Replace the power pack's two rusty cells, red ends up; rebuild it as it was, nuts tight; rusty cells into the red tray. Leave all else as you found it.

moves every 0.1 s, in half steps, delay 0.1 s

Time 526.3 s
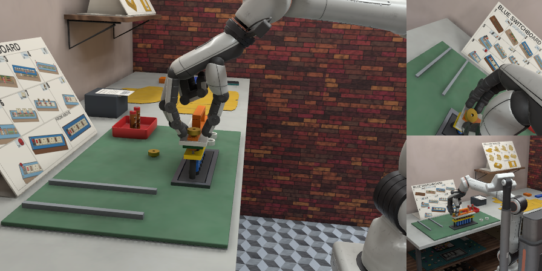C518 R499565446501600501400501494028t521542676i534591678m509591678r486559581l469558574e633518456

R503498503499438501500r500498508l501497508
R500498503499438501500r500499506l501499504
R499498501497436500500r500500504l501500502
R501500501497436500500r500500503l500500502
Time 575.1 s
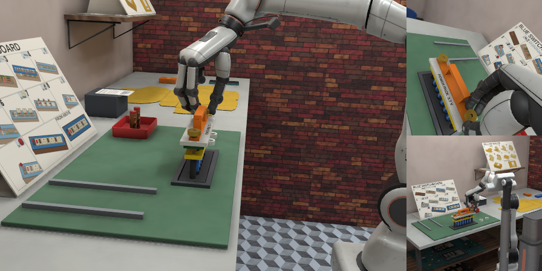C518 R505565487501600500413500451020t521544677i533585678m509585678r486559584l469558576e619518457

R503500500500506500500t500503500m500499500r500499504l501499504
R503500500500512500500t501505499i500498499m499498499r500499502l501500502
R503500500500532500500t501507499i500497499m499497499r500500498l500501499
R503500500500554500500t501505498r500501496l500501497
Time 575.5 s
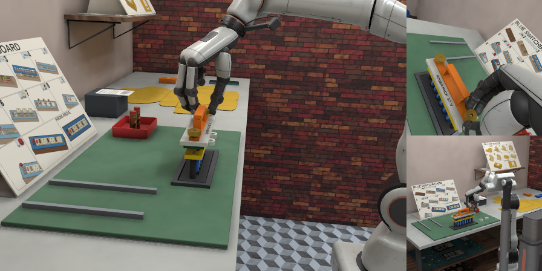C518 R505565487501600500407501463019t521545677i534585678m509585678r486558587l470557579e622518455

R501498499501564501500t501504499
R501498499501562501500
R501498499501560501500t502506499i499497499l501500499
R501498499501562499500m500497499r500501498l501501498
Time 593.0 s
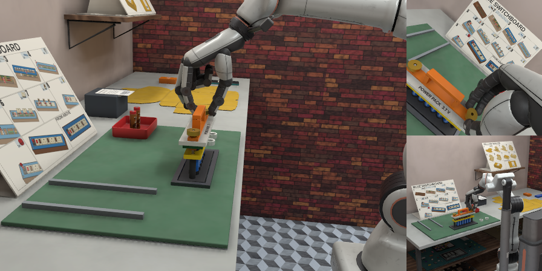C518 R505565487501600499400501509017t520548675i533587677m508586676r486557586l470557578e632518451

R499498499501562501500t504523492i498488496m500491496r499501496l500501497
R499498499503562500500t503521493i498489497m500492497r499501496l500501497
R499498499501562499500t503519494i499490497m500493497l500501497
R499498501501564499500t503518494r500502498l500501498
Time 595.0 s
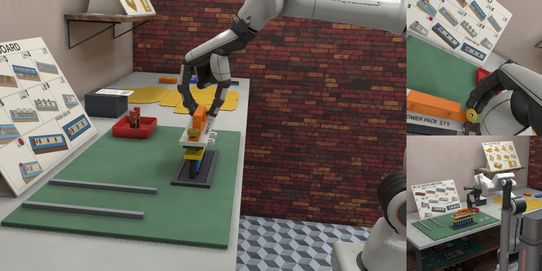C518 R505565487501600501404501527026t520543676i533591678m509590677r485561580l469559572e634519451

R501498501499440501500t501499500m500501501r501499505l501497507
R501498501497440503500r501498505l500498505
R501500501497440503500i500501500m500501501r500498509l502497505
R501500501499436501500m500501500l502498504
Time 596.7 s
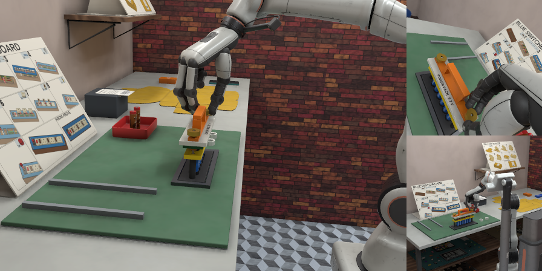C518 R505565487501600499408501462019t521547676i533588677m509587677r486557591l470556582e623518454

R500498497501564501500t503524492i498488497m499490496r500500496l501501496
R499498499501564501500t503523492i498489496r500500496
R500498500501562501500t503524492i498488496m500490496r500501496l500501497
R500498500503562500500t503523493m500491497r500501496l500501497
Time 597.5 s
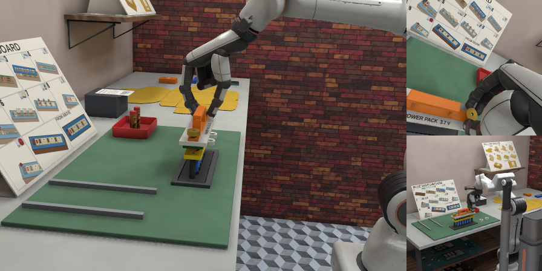C518 R505565487500600499419501558017t521548676i533587678m509586677r486558581l469558573e635519453

R499500501501576499500t502516495i499492497m500494497
R499500501501570499500t502514496i499493498m500495498r500502499
R499498501501540499500r500502499
R499498501501514499500
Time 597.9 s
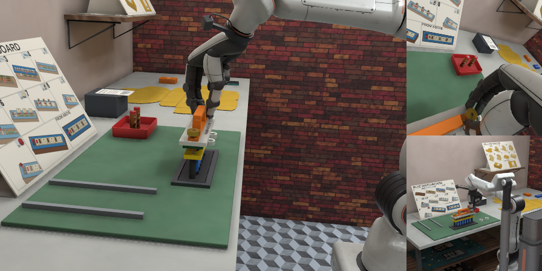C518 R505565487499600499454500589018t521547676i534587677m509586677r486560580l469559572e627518455

hold
hold
R501500501501494499500t501509498i499495499m500497499
R501500501501486499500t500502500i500499500m500499500
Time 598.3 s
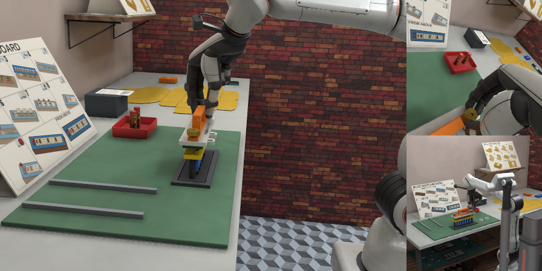C518 R505565487500600499454500589018t521547676i534587677m509586677r486561580l469559572e627518455

R501498501500458500500t500499500i500501500m500501500
R500500500499430499500t500499500i500502500m500502500
R501498501499426501500t500499500i500502500m500503500
R501496501500434503500t500498500i500502500
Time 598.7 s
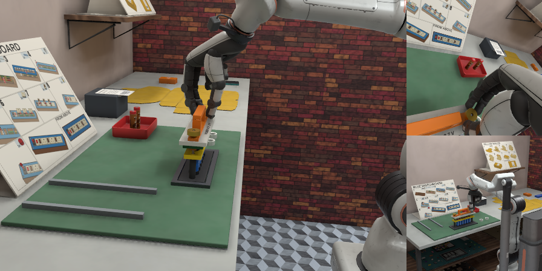C518 R505565487502600499421502561022t521545676i534589678m509588677r486561580l469559572e633518453

R503496500500438503500i500501500m500502500
R503498500499440501500t500499499m500501500
R501498501497438503500t500499500r500498503l501498503
R501496501499438504500i500501500m500501500r500496505l500498505
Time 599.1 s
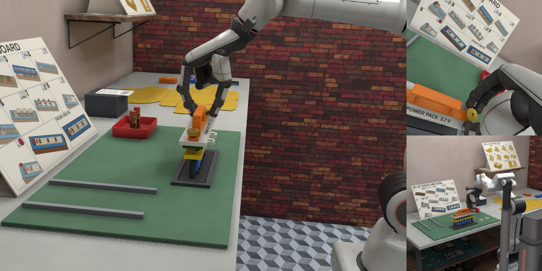C518 R505565487502600500403502524025t521543676i534590678m509590677r486561580l469559572e633518451

R501498501499438501500t500499500r500497509l501496506
R500498500499436501500i500501500r500499506l501498507
R499500501497432500500t501499500r500500504
R501500501497434500500r500500503l500501504
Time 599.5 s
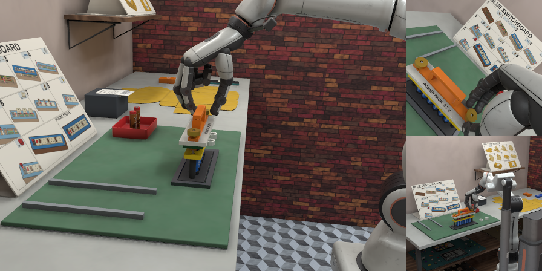C518 R505565487501600501405501470027t521542676i534591678m509591677r486557589l469555581e624518454

R500500500497456500500r500500503l501500503
R500498500499484499500r500500503
R501498499499496499500r500500503
Rm500501500
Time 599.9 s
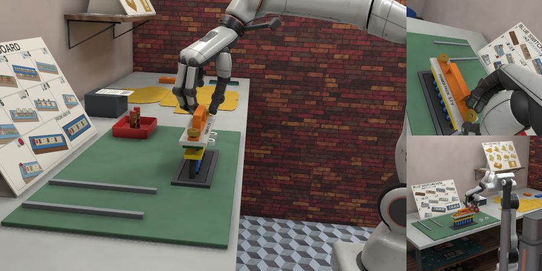C518 R505565487501600500413501451028t522542676i534591678m509591677r486557592l470555584e619518457

hold
hold
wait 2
R501500501500502500500t500503500i500496500m500497500
R500502503501504501500t500504500
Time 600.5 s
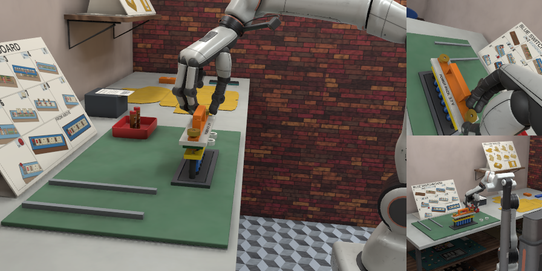C518 R505565487501600500412501452025t522543676i534589678m509590677r486557594l470555584e619518457

R501502501501506501500i500496500m500496500
R501500499500512500500t500499500i499500500m500501500
R500500500500532500500t501512496i499495498m499496498r500500498l500501499
R500500500500554500500t502524492i498489496m499491496r500500496l501501497
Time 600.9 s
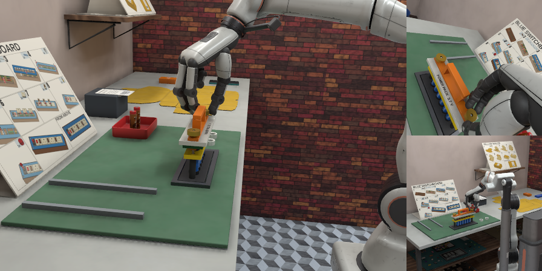C518 R505565488501600500407501463022t521544676i533587677m509588677r486557593l470555584e622518455

R501500499500564500500t503532488i498485495m499486494r500500496l501501496
R501498499501564501500t505532488r500500496l501501496
R500498500501564501500t506531489i497485495m500487495r500500496l501501496
R500498500503562500500t507529490i497486495r500500496l500501497
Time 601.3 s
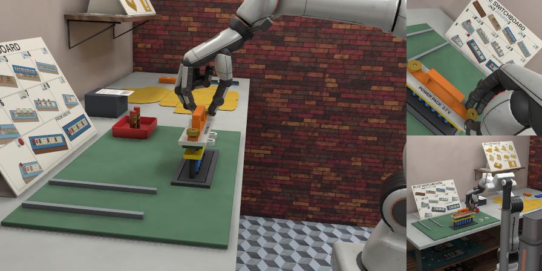C518 R505565487501600499401501517016t519548675i534585677m509586676r486557587l470557578e632518451

R500498500503562500500t507526491i497487496m500488496r500501496l500501497
R500500500503560500500t506523492i498489496m499490496r500501496l500501497
R500500500501560501500t506520494i498491497m499491497r500501496l500501497
R499500501501566499500t505517495i498491497m500493497r499501496l500501497
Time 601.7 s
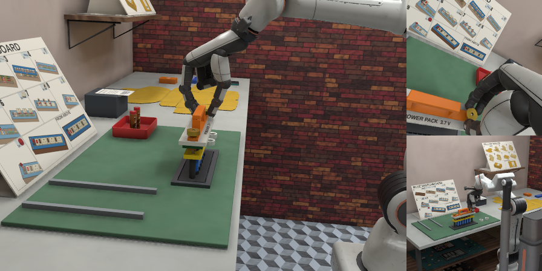C518 R505565487500600499420500560016t520548675i534585677m508586676r486558582l470558574e635519452

R499500501501572499500t505516495i498492497r499501497
R499500501501576499500t504514496i498493498m500495498r499502498l500501498
R499500501501556499500m500496498
Rt504515496m500495498r500502499
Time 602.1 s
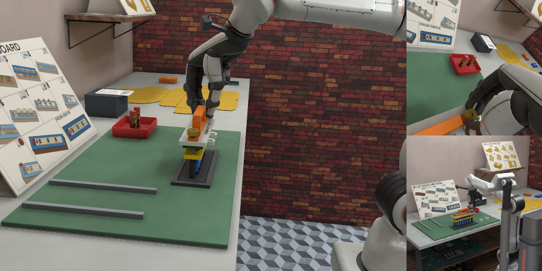C518 R505565487499600500454500589017t520547676i533585677m508586676r486560580l469560572e628518455

hold
R500500503500500497500
hold
Rt504512496i499494498m500496498
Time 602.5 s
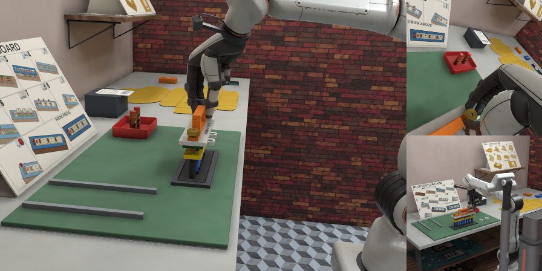C518 R505565487500600499455500589017t520547676i533585677m508586676r486561579l469560572e627518455

R500500503500496500500t502505498i499498499m500498499
R500500503500490500500t500499500i500501500m500501500
R501498501501464499500
R501498501501434499500t500499500i500502500m500502500
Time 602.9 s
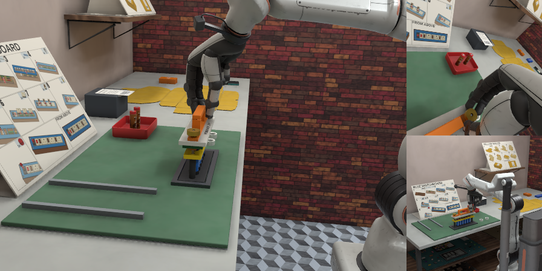C518 R505565487501600500438501578022t521544676i534587677m508587676r486561579l469560572e629518455

R501498501499426501500t500499500i500502500m500502500
R501498501499432501500i500502500
R501496501500438503500
R503496500500440503500t500499500i500502500r500499502l500499502
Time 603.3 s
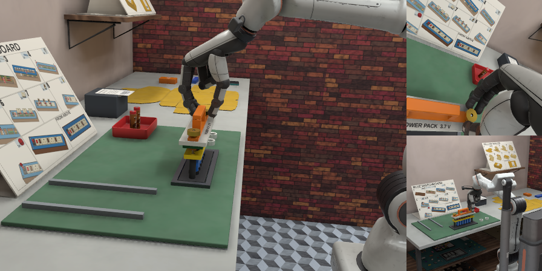C518 R504565487502600500409502542024t521543676i534589677m508589676r486561579l469560572e634519452

R503498500500440503500m500501501r500498506l501498505
R501498501499440501500r500499505l500499504
R500498503499440501500t501499501i500501501m500502501r500496505l502496505
R500498503499438501500r500497505l501497505
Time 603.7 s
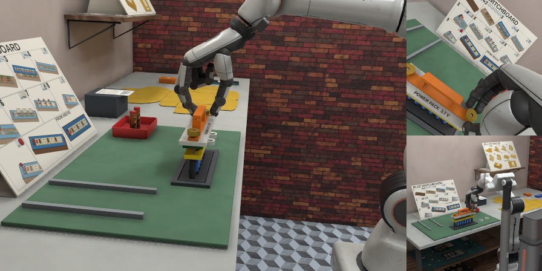C518 R505565488501600501400501491027t521542677i534591678m508590677r486557586l470556578e630518452

R501500501497436500500r500497505
R501500501497436500500r500500503l500500503
R500500500497448500500r500500503l501500503
R500500500497472500500
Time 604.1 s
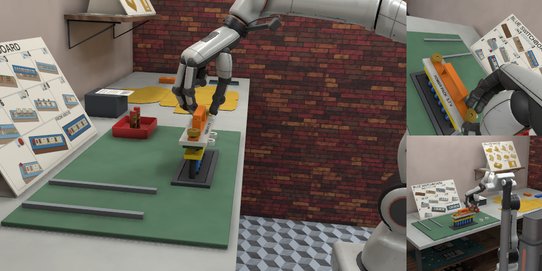C518 R505565488500600501411500454028t521542677i533591678m508591677r486556591l470555582e620518456

Rr500501502l500501502
Ri500500499m501501500r500501502
hold
hold
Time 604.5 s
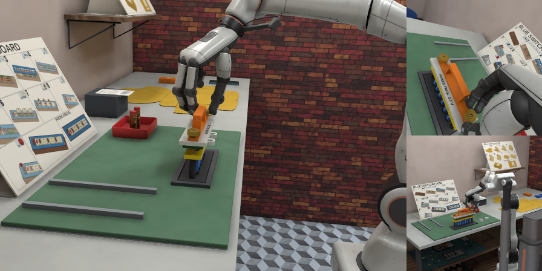C518 R505565487500600500413500451028t521542677i533591677m509592678r486557593l469556584e619518457

R501500501501502499500t500504499i500499500m500498500
R503500500501504499500t500505500i500497501m500496501
R501500499500506500500
R501500499500512500500t500499500i500496500m500496500
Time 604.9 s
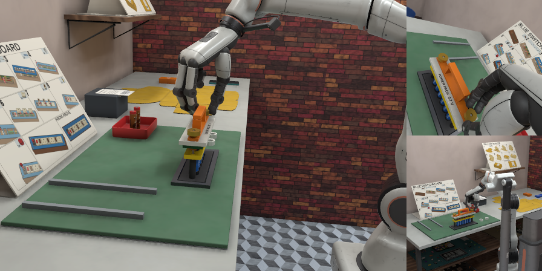C518 R505565488501600500411501454023t521544677i534590678m509589678r486557593l469556584e620518457

R500502500500532500500t501505498i500498499m500498498r500501499
R500500500500554500500t501510497i499497499m499497498r500500496l501501496
R503500500500564500500t501513497i499498499m499497498r500500496
R501500499501564501500t502517495i499495498m499494498r500500496l501501496
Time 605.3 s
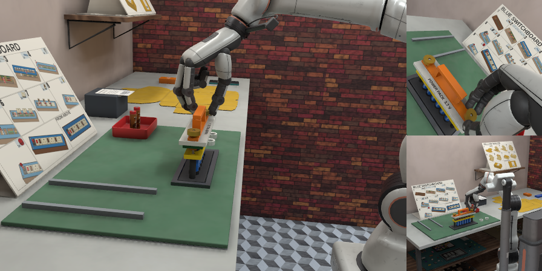C518 R505565488502600499401502487018t520547676i533587678m508586677r486557590l470556581e627518452

R501498499503562500500t503519494i499492497m500493497r500500496l501501497
R500498500503562500500i499491497m500492497r500500496l501501497
R499498499501562501500r500501496l500501497
R499498499501560501500t503517495r499501496l500500497
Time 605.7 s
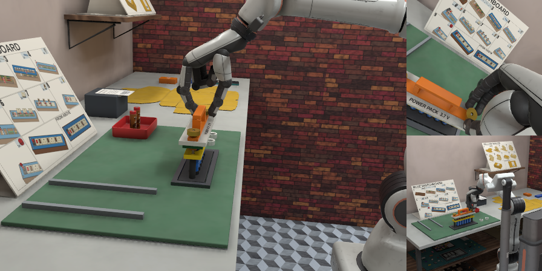C518 R505565487501600499406502534016t520548676i534587677m509586677r486557585l470558577e634519451

R500498500503560500500i498492498r499501496l500501497
R499498501503566500500
R497498500501574499500t503516495i498493498m500494498r500501497l500501497
R499498501501578499500t502514496m500495498r500502498
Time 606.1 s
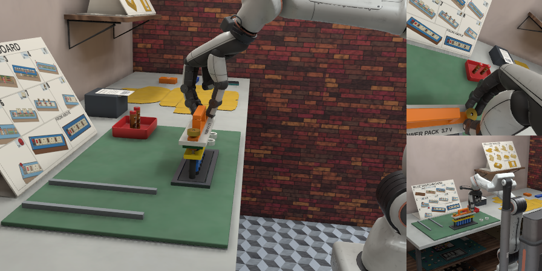C518 R505565487500600499440501580017t521548676i533587677m509585677r486558581l469559573e632518454

R497498503501556499500i499494498
R497498503501522499500t502513496r499502499
Rm500496498r499502499
R500498503t503513497i499495499
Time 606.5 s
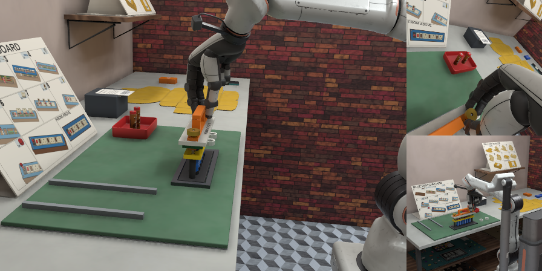C518 R505565487500600499455501589017t520547676i533586677m509585677r486560580l469559572e626518455

Rt502511497i499496499m500496499
R500498503500496500500t501504499i500498500m500498500
R500498503500490500500t500499500i500500499m500501500r500499500
R501498501500464500500t500499500i500501500
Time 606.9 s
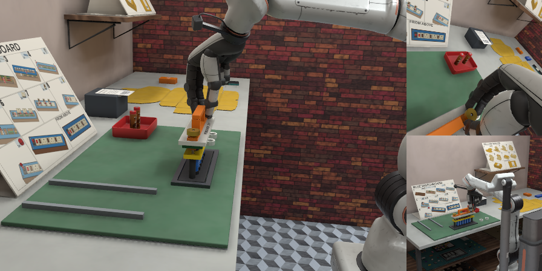C518 R505565487500600499451501587019t521546676i534587677m509585677r485560579l469559572e627518455

R501498501500434500500t500499500i500502500m500502500
R501498501500426500500t500499500i500503500m500503500
R501496501500432503500i500502500
R501496501500436503500t499499499i499500500
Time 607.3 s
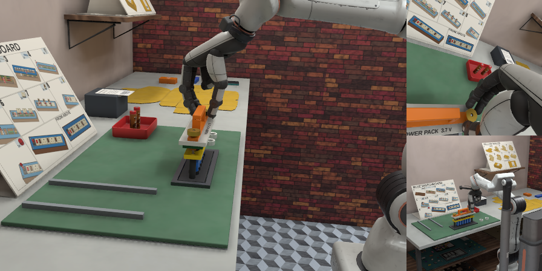C518 R505565487502600500415502553024t521543677i533590677m509589677r486560580l469559572e634519453

R503496500500438503500t499500499i500499500
R501498501500440503500
R501498501499440501500t500499500i501501500m500501500r501499505l500498505
R501498501499438501500m500502501
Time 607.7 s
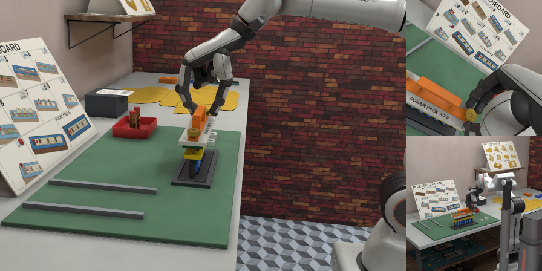C518 R505565487502600501400502509025t520543676i534589677m509589677r486559581l469558573e632518451

R501498501499436501500t501498501i500502501l501496505
R501500501499436501500r500499508l501499506
R500500500497434500500r499499507
R500500500497448500500r499499506l500501504
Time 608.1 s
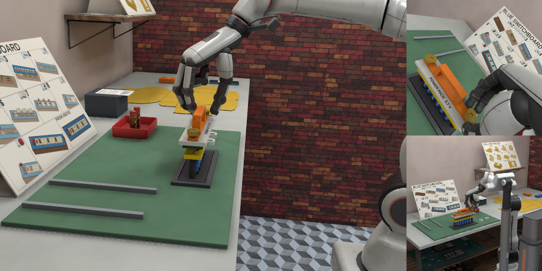C518 R505565487500600501408501461028t521541677i534591678m509591678r486558590l469556581e622518455

Rr499500503l500500503
R500498500
R500498500499500499500r500500501l501499501
Rm500501500l501500501
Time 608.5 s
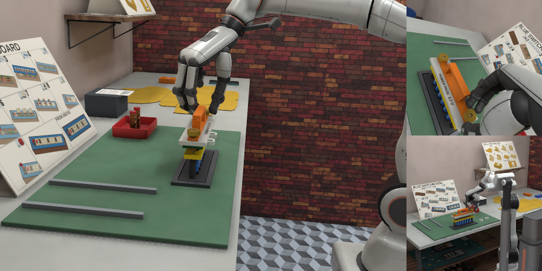C518 R505565488500600501413501451029t521541677i534591678m509591678r486557593l469556584e619518457

hold
hold
R503502500500502500500t500506500i500495500m500495500
hold
R501502499500504500500
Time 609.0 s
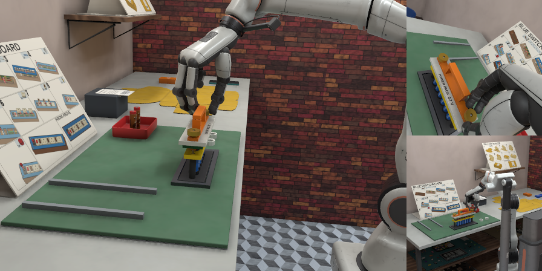C518 R505565488501600500412501452022t521545677i534588678m509588678r486557593l470556585e619518457

R500502500500512500500t501506498i499497499m500498499r500500499l500500499
R500502500500534500500t501512496i499494498m500497498r500500496l501500496
R500502500500554500500t502512496m500496498
R501500499501562501500r500500496l501501496
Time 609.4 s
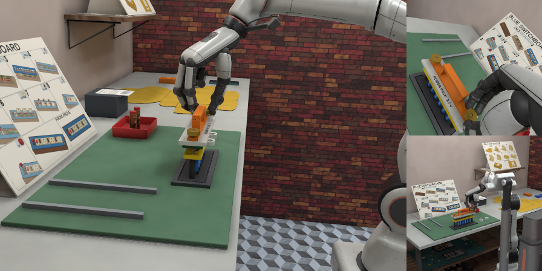C518 R505565487501600499403501475018t520546676i534586678m509586677r486557590l470556581e625518454

R500500500501564501500t503513496i499494498m500496498r500500496l501501496
R500500500501562501500t503514496i499493498r500501496
R501500499503562500500t503515496m500495498r500501496l500501497
R500500500503562500500t503516496i498492498r500501496l500501497
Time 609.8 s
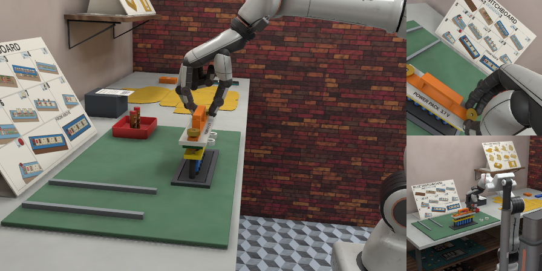C518 R505565487501600499404501528017t521547676i534586678m509585676r486558585l470557577e634519451

R500500500500562500500r500501496l500501497
R500500500500560500500t502515496r500501496l500501497
R499500499501564499500t502513497i499492498m500496499r499501497l500501497
R497500500503572497500t502511497i499493498m500497499r499502498l500501498
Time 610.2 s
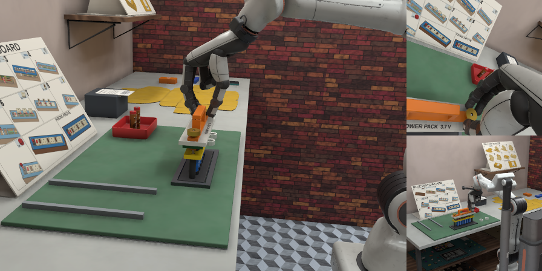C518 R505565487500600498424501565017t521547676i534586678m509586677r486559581l469559573e634519453

R499500501501576499500t502509497i499494498m500498499
R499500501501554499500t502508498i499496499r500502499
Rt502507498m500499500
Rt503509498
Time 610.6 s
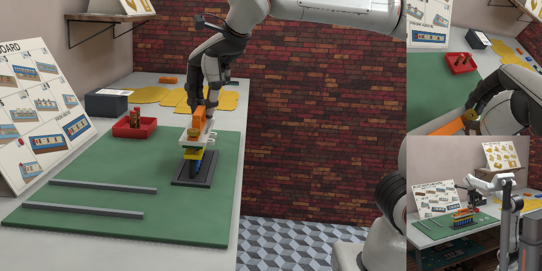C518 R504565487499600499454500589018t520546676i534586678m509586677r486561579l469559572e627518455

R501500501501500499500
hold
Rt502508498
Rt502506499i499497499
R499500501499496499500t501503500i500499500m500499500
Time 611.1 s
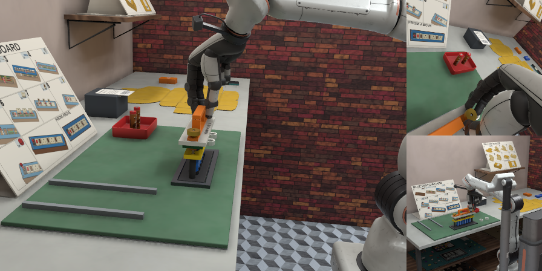C518 R505565487499600500454500589019t521546676i534586678m509586677r486561579l469559572e627518455

R499500501499490499500t500499500i500501500m500501500
R501500501500466500500
R501500501500438500500t500499500i500502500m500503500
R503496500501430501500t500498500i500503500m500503500
